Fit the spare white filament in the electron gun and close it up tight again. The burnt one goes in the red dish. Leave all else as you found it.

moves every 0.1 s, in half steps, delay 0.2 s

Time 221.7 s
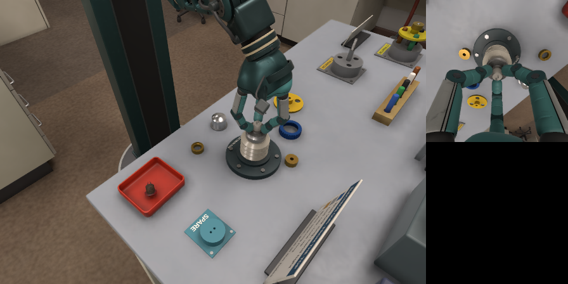C548 R522603355500600500424500565016t500484653i514508653m486508653e476553423

R500506500t500511494i486492491m514492491
R497510501t500521487i474485481m526485481
R497510501t500527483i468481473m533481473
R497512501
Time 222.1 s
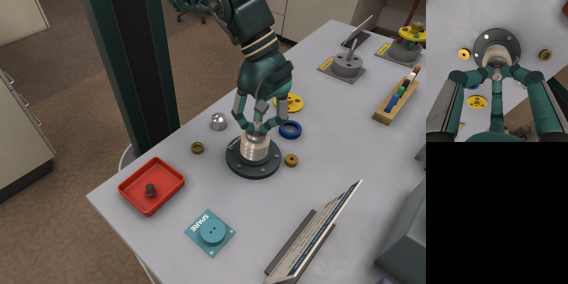C548 R522603355500600500424500565012t500486652i513507652m488507652e476553423

R499516502
R497520501t500525484
R497522501m532482474
R497526501
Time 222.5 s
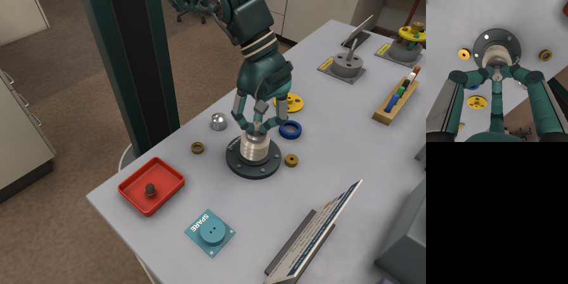C548 R522603355500600500424500565012t500486652i513507652m488507652e476553423

hold
hold
R497516501t500520489i475485482m525485482
R497508501t500507497i491495495m509495495
R497506501t500499500i501500500m499500500
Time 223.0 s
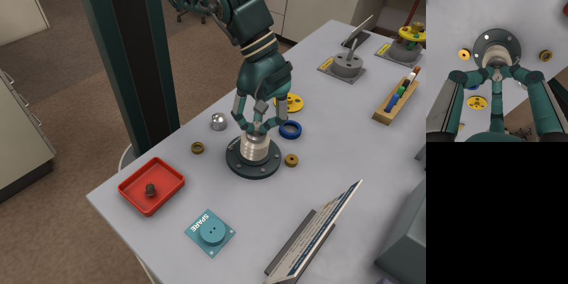C548 R522603355500600500424500565012t500487651i513507652m488507652e476553423

Rt500499500i501501500m499501500
R497502503t500498500i502501500m498501500
R499496502t500498500i502501500m498501500
R499480502t500495500i505503500m494503500
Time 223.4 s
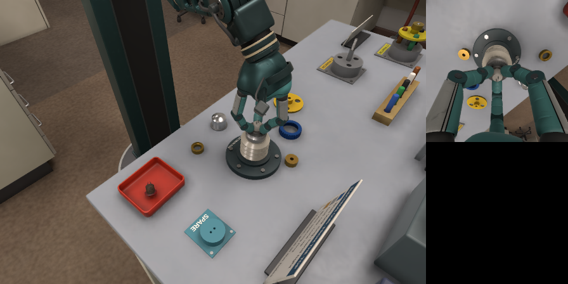C548 R522604355500600500424500565015t500484652i514508652m486508652e476553424

R496462500500498500500t500488499i509505500m490506500
R477450503500494500500t500486499i510506500m490506500
R453450509500492500500t500491500
R424470516500492500500t500497501
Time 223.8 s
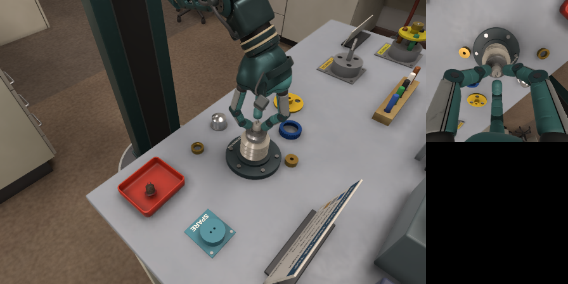C548 R522600356500600500424500565026t500479652i518511652m482511652e476553423

R405494519502492501500
R398512523502492501500
R403524521500492500500
R420550517500490500500
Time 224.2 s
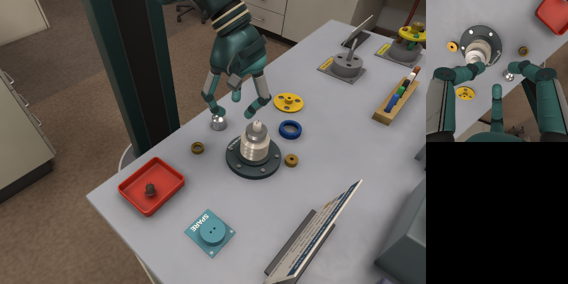C548 R505594359500600500420500560043t500470653i526515652m475515652e467556429

R443576511501490503500
R469592507501492503500
R490592503500492500500
R500574500500494500500
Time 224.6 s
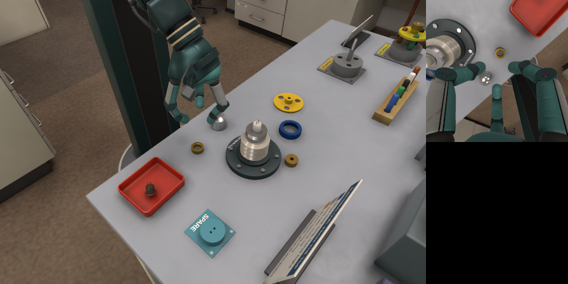C548 R491603362500600500416500555043t500470653i526515652m475515652e462559435

R500550500
R500524500
R500508500
hold
